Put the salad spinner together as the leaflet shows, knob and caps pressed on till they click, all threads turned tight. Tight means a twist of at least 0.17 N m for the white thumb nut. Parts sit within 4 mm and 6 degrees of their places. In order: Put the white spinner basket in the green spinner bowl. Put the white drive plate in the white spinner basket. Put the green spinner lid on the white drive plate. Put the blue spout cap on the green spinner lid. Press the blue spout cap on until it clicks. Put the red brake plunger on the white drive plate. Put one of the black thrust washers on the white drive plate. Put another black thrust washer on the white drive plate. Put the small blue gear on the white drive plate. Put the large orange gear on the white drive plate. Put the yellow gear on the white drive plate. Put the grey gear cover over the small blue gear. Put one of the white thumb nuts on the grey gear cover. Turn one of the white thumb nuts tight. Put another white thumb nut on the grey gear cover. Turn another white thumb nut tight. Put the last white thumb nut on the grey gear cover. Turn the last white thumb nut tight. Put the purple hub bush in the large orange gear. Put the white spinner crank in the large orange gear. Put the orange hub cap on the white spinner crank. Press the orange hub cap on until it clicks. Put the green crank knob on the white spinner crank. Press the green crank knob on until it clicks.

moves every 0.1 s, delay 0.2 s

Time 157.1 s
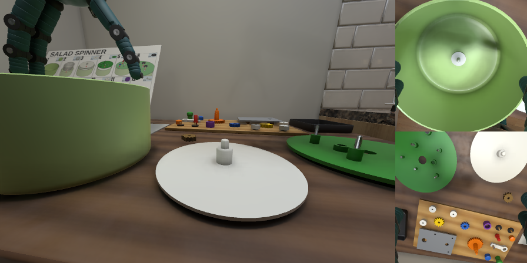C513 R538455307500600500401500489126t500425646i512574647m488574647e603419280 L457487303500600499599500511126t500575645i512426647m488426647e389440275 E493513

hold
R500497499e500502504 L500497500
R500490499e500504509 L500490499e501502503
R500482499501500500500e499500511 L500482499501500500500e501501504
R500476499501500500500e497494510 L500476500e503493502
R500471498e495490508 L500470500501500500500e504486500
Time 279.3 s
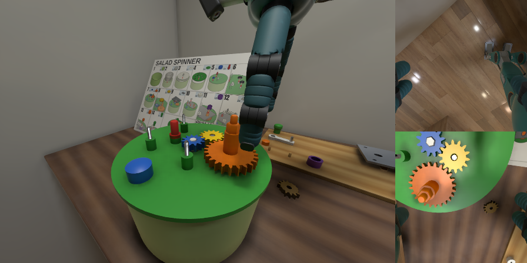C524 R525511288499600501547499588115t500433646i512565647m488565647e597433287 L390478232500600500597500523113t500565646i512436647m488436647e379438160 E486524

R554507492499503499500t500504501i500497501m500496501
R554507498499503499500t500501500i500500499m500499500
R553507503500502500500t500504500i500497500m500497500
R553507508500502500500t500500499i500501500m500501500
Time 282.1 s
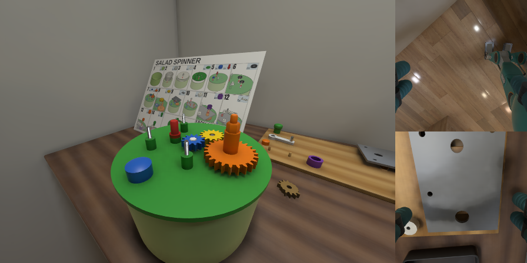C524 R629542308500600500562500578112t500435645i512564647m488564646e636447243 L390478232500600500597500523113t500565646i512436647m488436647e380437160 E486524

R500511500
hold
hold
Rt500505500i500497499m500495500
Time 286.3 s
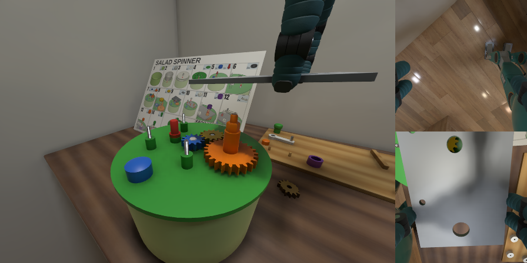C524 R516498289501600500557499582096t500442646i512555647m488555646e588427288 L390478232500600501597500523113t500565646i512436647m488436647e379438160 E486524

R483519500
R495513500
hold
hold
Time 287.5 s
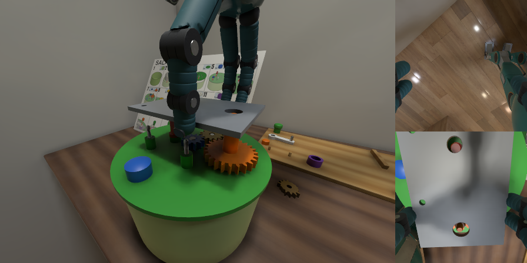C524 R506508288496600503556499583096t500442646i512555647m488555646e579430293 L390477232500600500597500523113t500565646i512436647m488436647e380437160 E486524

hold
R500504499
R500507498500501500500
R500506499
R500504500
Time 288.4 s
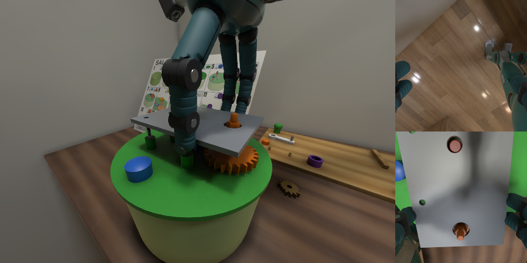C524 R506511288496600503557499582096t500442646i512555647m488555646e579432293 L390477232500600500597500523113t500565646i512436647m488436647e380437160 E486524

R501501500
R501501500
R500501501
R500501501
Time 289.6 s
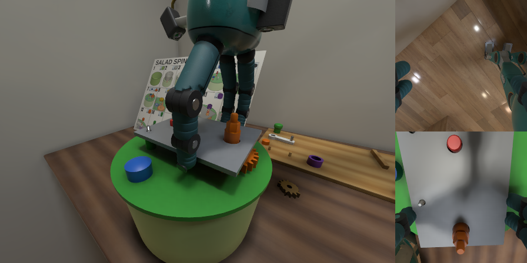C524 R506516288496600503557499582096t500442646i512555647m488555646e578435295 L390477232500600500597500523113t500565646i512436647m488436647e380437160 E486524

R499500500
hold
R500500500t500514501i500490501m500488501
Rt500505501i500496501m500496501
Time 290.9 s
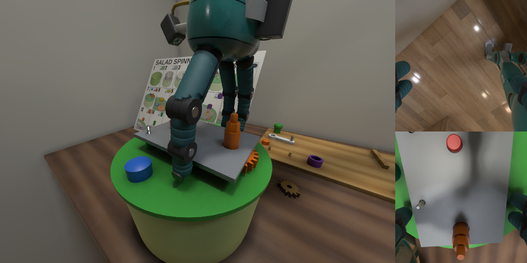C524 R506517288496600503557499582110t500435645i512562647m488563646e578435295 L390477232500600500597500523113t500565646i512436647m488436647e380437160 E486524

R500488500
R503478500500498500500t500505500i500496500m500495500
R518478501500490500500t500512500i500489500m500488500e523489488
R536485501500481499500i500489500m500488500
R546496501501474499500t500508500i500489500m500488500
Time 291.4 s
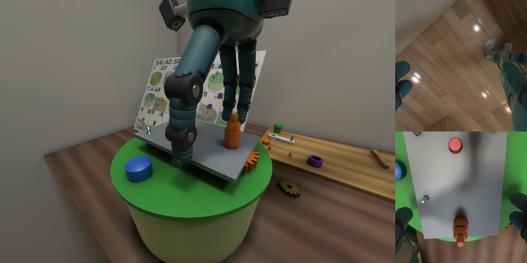C524 R507511288496600503554499584105t500438645i512560647m488561646e583431292 L390477232500600500597500523113t500565646i512436647m488436647e380437160 E486524

R550506502501470499500t500505500i500489500m500488500
R548510502501468499500t500504500i500488500m500488500
R546511501500466498500t500506500i500488500m500488500
R544511501500465498500t500508500i500488500m500488500
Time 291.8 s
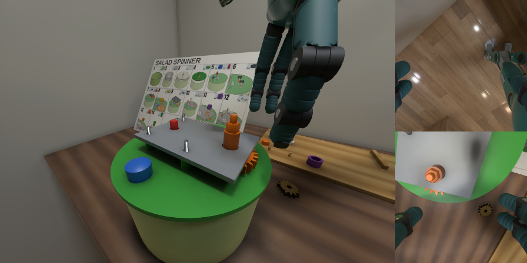C524 R530511288496600503510497599077t500449646i512544647m488543646e605436283 L390478232500600500597500523113t500565646i512436647m488436647e379437160 E486524

R542511501501465498500t500509500i500488500m500488500e534508471
R540511502501465499500t500509500i500488500m500488500e531506469
R540511502501465499500t500511500i500495500m500495500
R541511502501465498500t500512500i500494500m500495500
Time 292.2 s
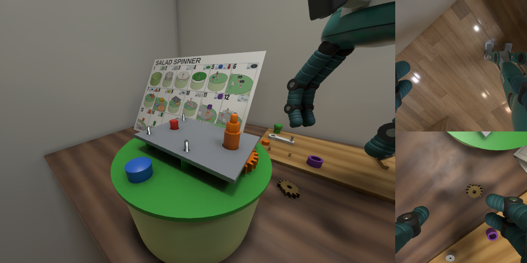C524 R549516289497600502458497591053t500459646i512530647m488529647e621440270 L390478232500600501597500523113t500565646i512436647m488436647e380437160 E486524

R541511501500465498500t500512500m500496500
R541512501500466499500t500501500m500497500
R543512502501466499500t500506498i500493498m500493498
R546513502501465499500t500502500i500498500m500499500
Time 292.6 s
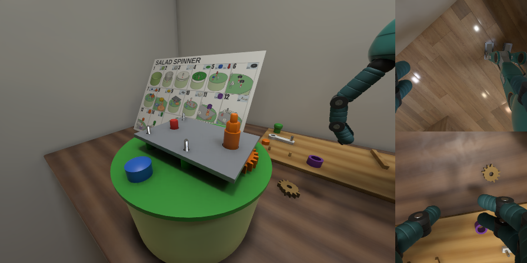C524 R567521289498600501418498558036t500471646i512524647m488524646e632443254 L390477232500600501597500523113t500565646i512436647m488436647e380437160 E486524

R546516502500466499500t500509498i500495499m500496499
R545521502500469499500t500501501i500502501m500502501
R541525502501474499500t500501501
R527525501501482499500
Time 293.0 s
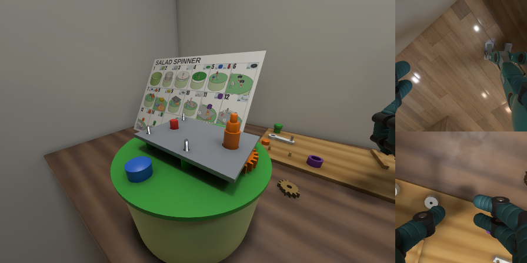C524 R585527289499600500401499517027t500476644i512520646m488521646e637444239 L390477232500600501597500523113t500565646i512436647m488436647e380437160 E486524

R512522501500490499500
R504513500500495499500i500501500m500501500
hold
hold
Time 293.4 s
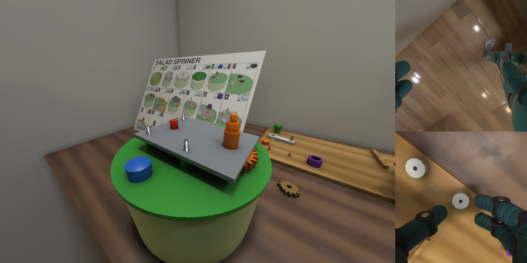C524 R595537290500600500400500493030t500476646i512523647m488523646e637445238 L390477232500600500597500523113t500565646i512436647m488436647e380437160 E486524

hold
R499508502500501500500
R499516504500502500500
R500518503
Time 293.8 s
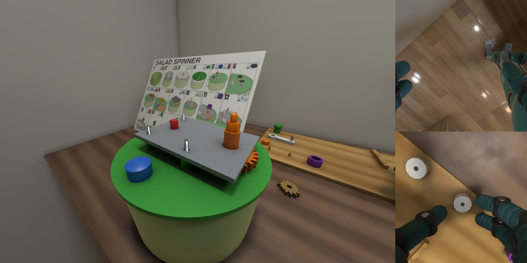C524 R596538290500600500400500493031t500476646i512523647m488523646e637445239 L390477232500600501597500523113t500565646i512436647m488436647e380437160 E486524

R500516500
R500509499
R500503500
hold
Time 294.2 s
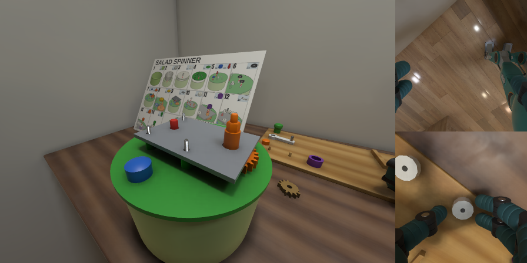C524 R595545290500600500400500494031t500476646i512523647m488523646e636446243 L390477232500600500597500523113t500565646i512436647m488436647e380437160 E486524

R500500500t500505500i500495500m500496500
Rt500506500i500494500m500490500
Rt500506500m500495500
Rt500506500i500494500m500495500
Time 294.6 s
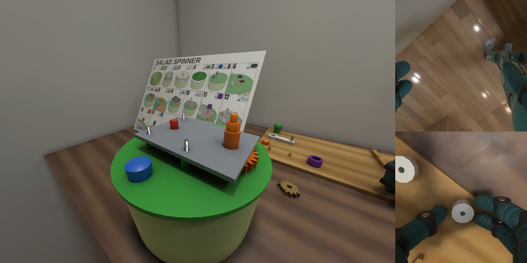C524 R596545290500600500400500494024t500479646i512520647m488520647e636446243 L390477232500600500597500523113t500565646i512436647m488436647e380437160 E486524

Rt500503499i500498499m500498499
Rt500506497i500495498m500494498
Rt500510496i500493497m500491497
Rt500511496m500491497
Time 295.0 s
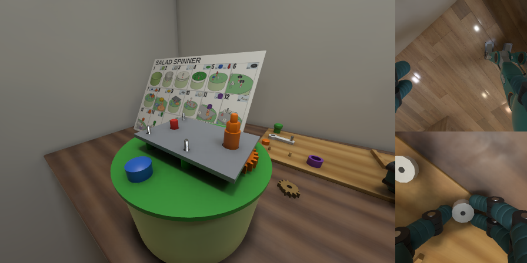C524 R596545290500600500400500494018t500482646i512517646m488517647e636446243 L390477232500600500597500523113t500565646i512436647m488436647e380437160 E486524

Rt500511496i500492498m500490497
Rt500511496
Ri500492497m500489496
hold
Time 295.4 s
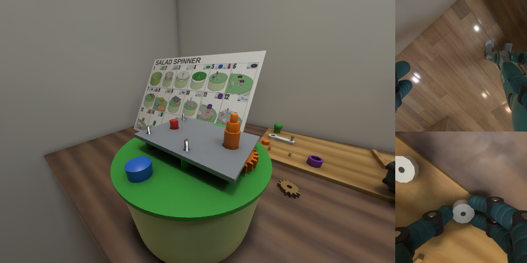C524 R596545290500600500400500494016t500483645i512515646m488517646e636446243 L390477232500600500597500523113t500565646i512436647m488436647e380437160 E486524

hold
hold
hold
hold
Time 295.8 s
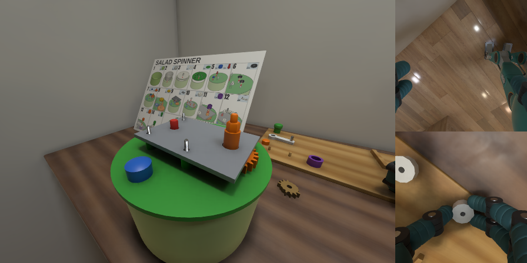C524 R596545290500600500400500494015t500483645i512515646m488516646e636446243 L390477232500600500597500523113t500565646i512436647m488436647e380437160 E486524

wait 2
R499500500500500501500
Re499498501
R500501500
hold
Re499500501
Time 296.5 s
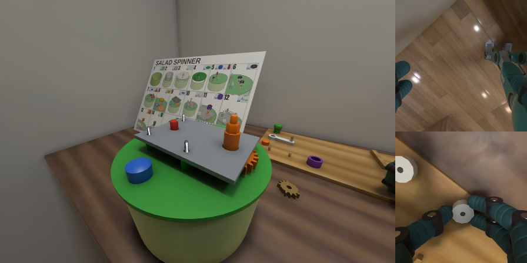C524 R595546290499600500400499494015t500483645i512515646m488516646e636446244 L390478232500600501597500523113t500565646i512436647m488436647e379438159 E486524

Re498496501
hold
R500499499t500512495i500493498
R500500500500501500500
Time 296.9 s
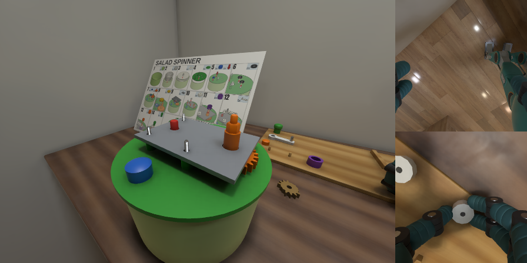C524 R595545290500600500400500494015t500483645i512515646m488516646e636445244 L390478232500600500597500523113t500565646i512436647m488436647e380437160 E486524

hold
R500500500m500489496e499496502
Re498494502
hold
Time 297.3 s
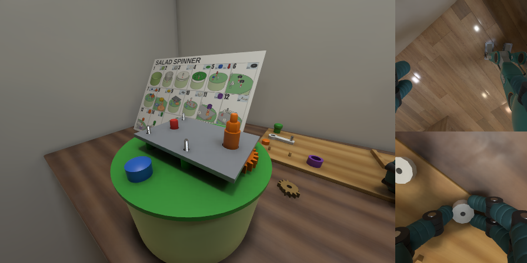C524 R595545291500600500400500495015t500483645i512515646m488516646e636444244 L390477232500600501597500523113t500565646i512436647m488436647e380437160 E486524

hold
R500498500e498493501
R498487499500497500500e493484499
R494475498500493500500e491476494
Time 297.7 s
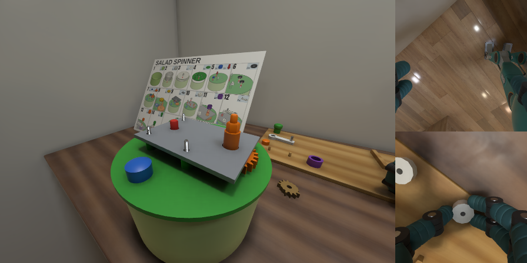C524 R595545291500600500400500494015t500483645i512515646m488516646e634442245 L390478232500600500597500523113t500565646i512436647m488436647e379437160 E486524

R480467496501484500500e494482493
R466467492500475500500e498494498
R458471490500469500500e505511505
R456477489500465501500
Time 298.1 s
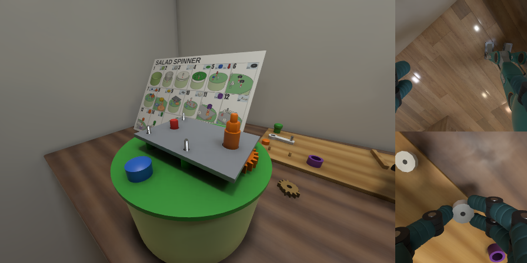C524 R584530288500600500406500465015t500483645i512515646m488516646e632435243 L390478232500600500597500523113t500565646i512436647m488436647e380437160 E486524

R458479490500464500500
R460482490500464500500e506563535
R462484491500465500500
R464485492500466500500e482558546
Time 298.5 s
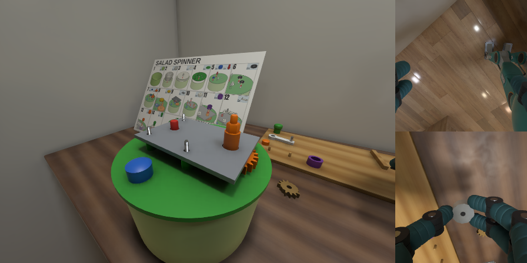C524 R566521284500600501438500422015t500483645i512515646m488516646e635455253 L390478232500600500597500523113t500565646i512436647m488436647e379437160 E486524

R470488493500471500500e473567544
R478491495500478500500e465574538
R482493496499481500500e464555531
R480493496499480500500
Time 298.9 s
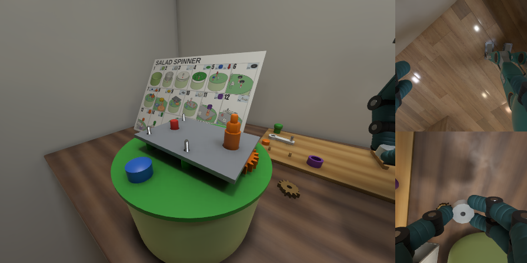C524 R554516281499600500474500403015t500483645i512515646m488516646e624484271 L390478232500600500597500523113t500565646i512436647m488436647e380437160 E486524

R473489494501474499500e469497530
R468486492501467499500e467482533
R465485493500464500500e466475532
R464486494499464500500e460483530
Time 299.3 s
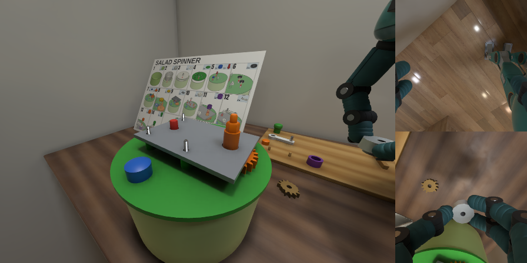C524 R543512279500600501511501401015t500483645i512515646m488516646e610486285 L390478232500600501597500523113t500565646i512436647m488436647e380438160 E486524

R463484496500465501500
R462484498500465501500e453492522
R461484500500464500500e457481519
R459483502500464500500e463468515
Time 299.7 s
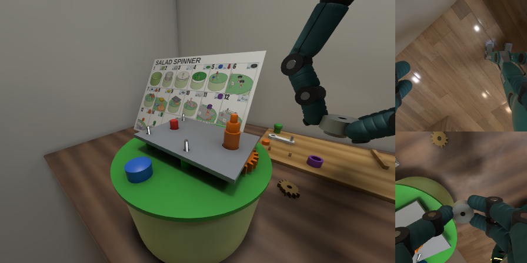C524 R527505277500600500561500421015t500483645i512515646m488516646e590480297 L390478232500600500597500523113t500565646i512436647m488436647e379437160 E486524

R456483506500465501500e465462511
R455487509500465501500e467463507
R456502510500467501500e470472504
R462516509501472502500e476483502
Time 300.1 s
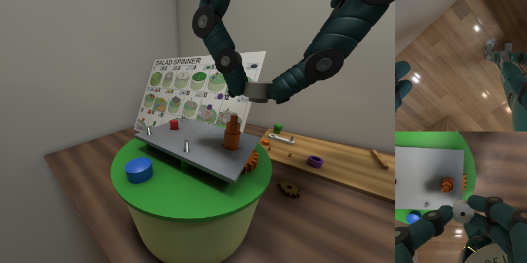C524 R508499280501600499593499464015t500483645i512515646m488516646e573465302 L390478232500600500597500523113t500565646i512436647m488436647e379437160 E486524

R478524506501481502500e488500501
R492524502500490501500e497510501
R499515500500496501500
hold
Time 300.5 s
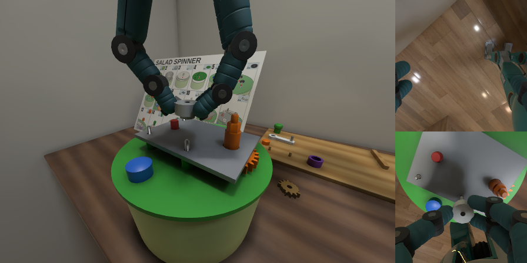C524 R497507283501600500600499494015t500483645i512515646m488516646e566463303 L390478232500600500597500523113t500565646i512436647m488436647e380437160 E486524

hold
hold
R500503500
R500506500
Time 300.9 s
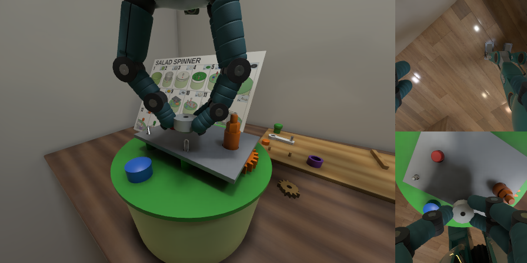C524 R497508283500600500600500495015t500483645i512515646m488516646e567463303 L390478232500600501597500523113t500565646i512436647m488436647e380437160 E486524

R500506499
R500504499
R500504500
R500505500
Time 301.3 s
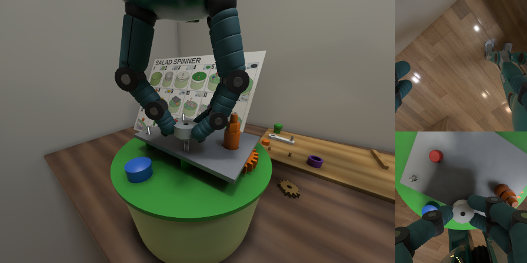C524 R497511282500600500600500495015t500483645i512515646m488516646e567465303 L390478232500600500597500523113t500565646i512436647m488436647e380437160 E486524

R500506500
R500508501
hold
hold
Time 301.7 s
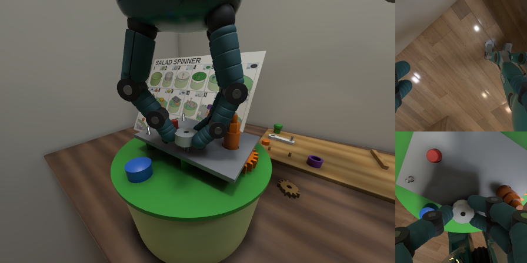C524 R497513282500600500600500495015t500484645i512515646m488516646e567466303 L390478232500600500597500523113t500565646i512436647m488436647e380437160 E486524

R500501501
hold
R500501501500504500500
R500501501500525500500
R500501502500547500500
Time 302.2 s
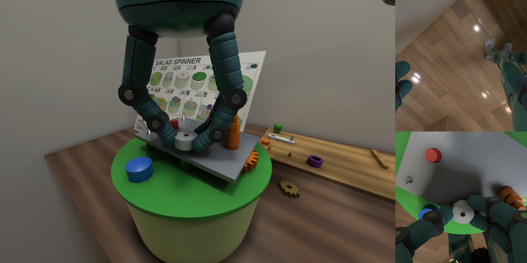C524 R497513282500600500600500493015t500484645i512515646m488516646e567466303 L390478232500600501597500523113t500565646i512436647m488436647e380437160 E486524

R501501502499557500500
R501501502499559500500
R501501502500560499500
R501501501500560499500
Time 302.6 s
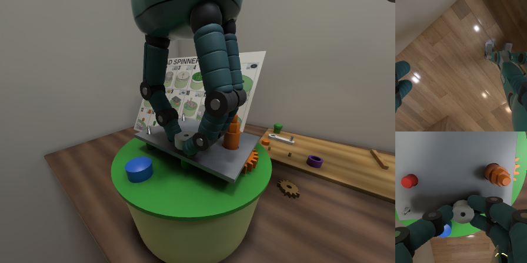C524 R497513283500600500557500418015t500484645i512515646m488516646e568466303 L390478232500600500597500523113t500565646i512436647m488436647e380437160 E486524

R501501501500560500500
R502501501500560500500e503493499
R502501501499559499500
R501501500499559499500
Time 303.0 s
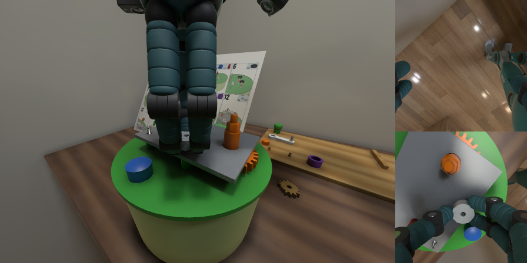C524 R498513283500600500482500402015t500484645i512515646m488516646e568463303 L390478232500600501597500523113t500565646i512436647m488436647e380437160 E486524

R501501500500560499500
R501501500500560500500
R501501500500560500500
R501501499499559499500
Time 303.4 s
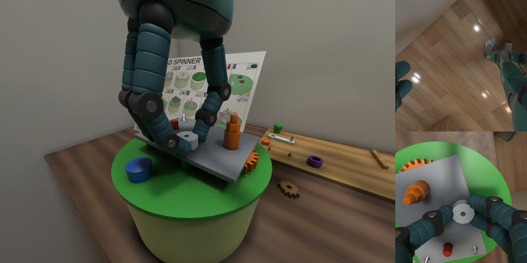C524 R498513282500600500412500452015t500484645i512515646m488516646e569462303 L390478232500600500597500523113t500565646i512436647m488436647e380437160 E486524

R500501499499559499500e500491499
R500501500500560499500
R500501500500560499500
R499501500500559500500
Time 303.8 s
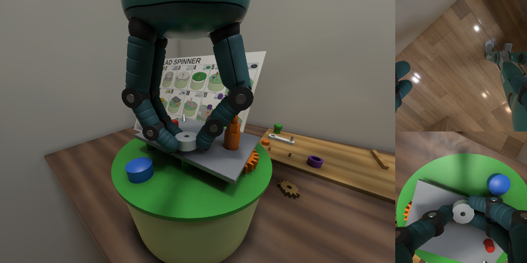C524 R498514282500600500413500549015t500484645i512515646m488516646e569458302 L390478232500600501597500523113t500565646i512436647m488436647e380438160 E486524

R499501500500559500500
R499501500499559500500
R499501500499559500500
R499501501499559499500
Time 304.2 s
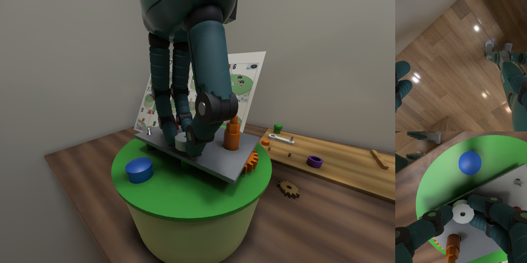C524 R497514282499600500484500599015t500483645i512515646m488516646e569456302 L390478232500600500597500523113t500565646i512436647m488436647e379438160 E486524

R499501501499559499500e499491499
R499501501500556499500
R500501501500542500500
R500501501500526500500t500509497i500496499m500491497
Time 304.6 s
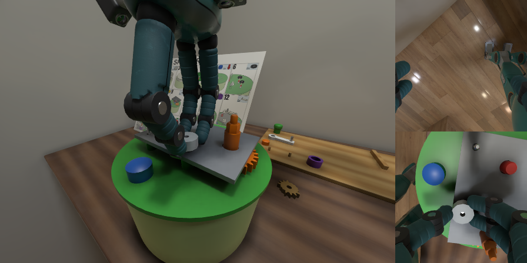C524 R497514282500600500563500578015t500483645i512515646m488516646e568453302 L390478232500600500597500523113t500565646i512436647m488436647e379438160 E486524

R500501501500513500500t500503499i500498500m500497499
Rt500499500i500501500m500501500
Rt500498500i500502500m500502500
Rt500497500i500504500m500503500
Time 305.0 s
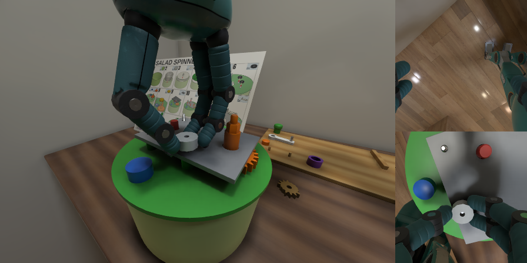C524 R497514282500600500575500566017t500482645i512515646m488517646e568452302 L390478232500600501597500523113t500565646i512436647m488436647e380438160 E486524

Ri500503500
R500500500500500500500
Ri500502500
R500499500t500499500i500502500m500501500
R500493500
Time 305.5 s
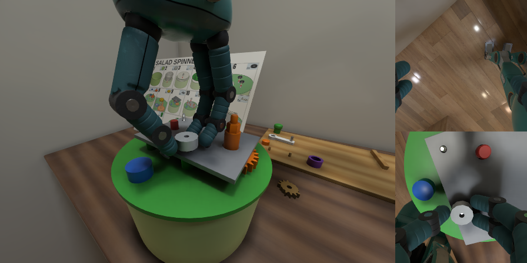C524 R497514282500600500575500566023t500479645i512519646m488520646e568452302 L390478232500600501597500523113t500565646i512436647m488436647e380437160 E486524

R499488500500496500500
R498491499500476500500i500501500
R497497498500455500500
R498500499500446500500
